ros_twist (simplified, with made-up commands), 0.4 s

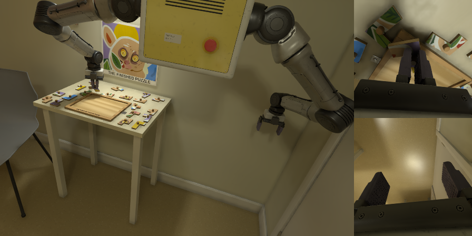R 325 -442 807, 0 0 -100, 0 -100 0, 94. L 348 565 824, 0 0 -100, 38 -93 0, 10. Base. Camera -719 -86 1340, 87 11 -49, 21 -97 14

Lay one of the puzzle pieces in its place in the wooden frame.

right_twist: {linear: {x: 0.000, y: 0.000, z: 0.000}, angular: {x: 0.00, y: 0.00, z: 0.00}}
right_gripper: {position: 0.094}
left_twist: {linear: {x: -0.041, y: -0.016, z: -0.008}, angular: {x: 0.00, y: 0.02, z: 1.42}}
left_gripper: {position: 0.000}
cmd_vel: {linear: {x: 0.000, y: 0.000}, angular: {z: 0.000}}
